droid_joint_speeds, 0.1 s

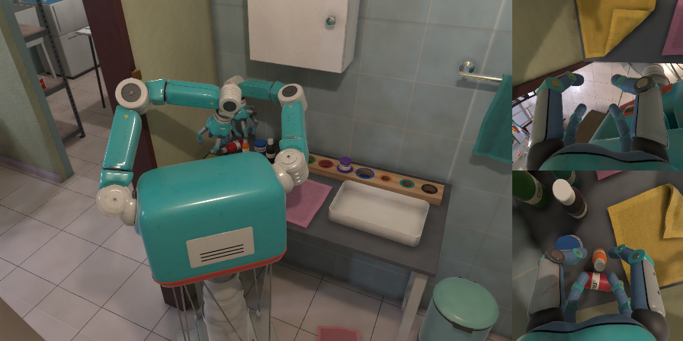R joints 105 47 -93 69 -67 99 146, 535 -244 123, -21 -14 -97, 25 95 -19, 45, tips 0 -29 123, 29 0 123, 0 29 123, -29 0 123. L joints 144 16 -75 92 -59 103 11, 269 -56 275, 34 30 -89, 1 -95 -31, 56, tips 0 34 123, 35 0 123, 0 -35 123, -35 0 123. Torso joints 323. Base. Camera -925 95 1020, 78 -20 -59, -27 -96 -3

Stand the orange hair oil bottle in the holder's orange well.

[-0.06, -0.14, 0.02, -0.19, -0.01, -0.07, -0.10, 0.64, 0.000, 0.000, 0.000, 0.000, 0.000, 0.000, 0.000, 0.000, 0.000, 0.000, 0.000, 0.000, 0.00, 0.00, 0.00, 0.00, 0.00, 0.00, 0.00, 0.56, 0.000, 0.000, 0.000, 0.000, 0.000, 0.000, 0.000, 0.000, 0.000, 0.000, 0.000, 0.000, 0.000, 0.000, 0.000, 0.00]
